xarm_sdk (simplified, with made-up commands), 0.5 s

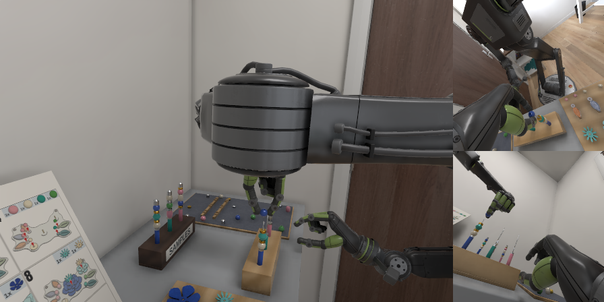R 415 157 59, 69 68 -26, 31 5 95, 15, tips 15 26 125, 15 68 125, 7 43 74, -10 40 66, -22 39 60. L 375 324 173, -1 0 -100, 65 76 -1, 3, tips 15 -34 124, 16 -60 126, 7 -44 67, -10 -41 59, -21 -41 54. Base. Camera -19 677 404, 82 -54 -21, -54 -84 3
right.set_servo_cartesian([415.2, 156.9, 58.6, 105.5, -10.0, 132.0])
right.set_gripper_position(131)
right.move_thumb(14.6, 25.8, 124.7)
right.move_index(15.2, 67.7, 125.5)
right.move_middle(6.6, 43.4, 74.0)
right.move_ring(-10.0, 39.8, 65.9)
right.move_little(-21.5, 39.3, 59.6)
left.set_servo_cartesian([375.1, 323.6, 173.5, -179.6, -0.5, 139.2])
left.set_gripper_position(25)
left.move_thumb(15.3, -34.2, 124.4)
left.move_index(15.7, -60.2, 125.8)
left.move_middle(6.7, -43.9, 66.8)
left.move_ring(-9.5, -41.1, 59.4)
left.move_little(-21.2, -40.7, 53.6)
base.move(0.0, 0.0, 0.0)

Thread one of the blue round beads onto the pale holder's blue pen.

right.set_gripper_position(129)
right.move_thumb(14.7, 25.7, 124.7)
right.move_index(15.1, 68.5, 126.0)
right.move_ring(-10.0, 39.8, 66.0)
right.move_little(-21.3, 39.3, 59.7)
left.set_servo_cartesian([374.4, 323.6, 159.9, -179.6, -0.5, 139.2])
left.set_gripper_position(4)
left.move_thumb(15.4, -39.4, 122.9)
left.move_index(16.6, -54.3, 124.2)
left.move_middle(6.7, -43.8, 66.6)
left.move_ring(-9.6, -40.7, 59.9)
left.move_little(-20.9, -39.9, 54.2)
base.move(0.0, -0.2, 0.0)
